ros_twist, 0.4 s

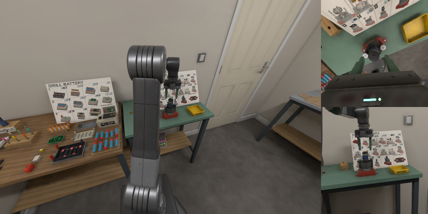R 536 -268 1031, 0 0 -100, -30 -95 0, 60. Base. Camera -84 -23 1427, 78 -21 -59, -26 -97 0

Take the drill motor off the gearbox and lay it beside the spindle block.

twist: {linear: {x: 0.000, y: 0.004, z: -0.100}, angular: {x: 0.00, y: 0.00, z: 0.00}}
gripper: {position: 0.060}
cmd_vel: {linear: {x: 0.000, y: 0.000}, angular: {z: 0.000}}
